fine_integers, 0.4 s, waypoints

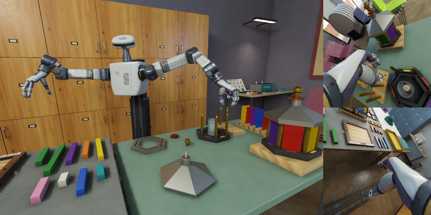R 601 -271 282, 0 0 -100, 100 0 0, 96, tips 15 -12 123, 21 106 124, 4 106 125, -13 107 122, -28 104 102. L 269 781 197, -2 1 -100, -21 -98 -1, 29, tips 15 -25 124, 24 -69 125, 6 -69 125, -10 -40 66, -21 -39 59. Base. Camera 1184 739 368, -91 -36 -21, -36 93 -4
60137,-27072,28231,-22214,-22203,-3,9600,1496,-1202,12307,2111,10563,12425,395,10632,12533,-1254,10667,12163,-2813,10436,10223,26942,78088,19687,-31157,3247,258,2938,1464,-2470,12411,2410,-6911,12549,601,-6907,12542,-989,-4003,6606,-2116,-3874,5942,0,0,0

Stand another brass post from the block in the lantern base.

60105,-27050,28260,-22218,-22206,0,9600,1492,-1200,12307,2112,10562,12425,393,10631,12533,-1256,10666,12164,-2814,10434,10224,18227,78262,17944,-31364,468,-12,2942,1459,-2481,12411,2407,-6916,12547,597,-6998,12535,-998,-4000,6555,-2091,-3876,5950,-3,5,3
